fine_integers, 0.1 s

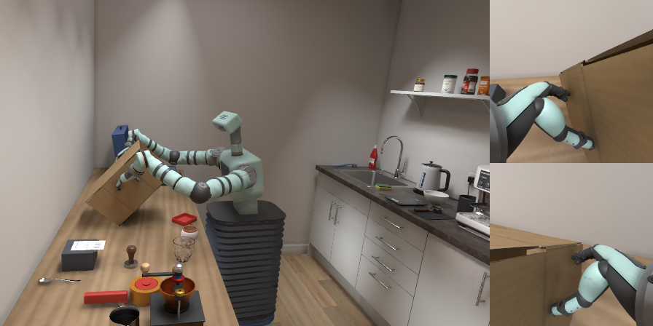R 644 -175 245, -24 70 -67, 94 -1 -35, 81, tips 8 -8 102, 19 90 104, 3 89 105. L 625 126 233, -20 -71 -67, -93 -8 36, 81, tips 12 7 103, 18 -92 103, 4 -90 105. Base. Camera 644 1804 733, -32 -92 -21, -95 31 9
64382,-17466,24512,-17788,-15178,-3735,8060,814,-837,10157,1855,9022,10384,340,8935,10513,62466,12590,23263,18436,-14489,4012,8060,1166,652,10305,1786,-9216,10301,351,-8968,10539,0,0,0

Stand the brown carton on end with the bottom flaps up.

63237,-16738,24502,-17801,-14021,-2481,8060,1708,-684,10261,2047,8962,10424,345,8952,10511,61599,12560,23455,18083,-13742,2592,8060,1566,652,10305,2193,-8734,10495,356,-8980,10538,5,-14,0
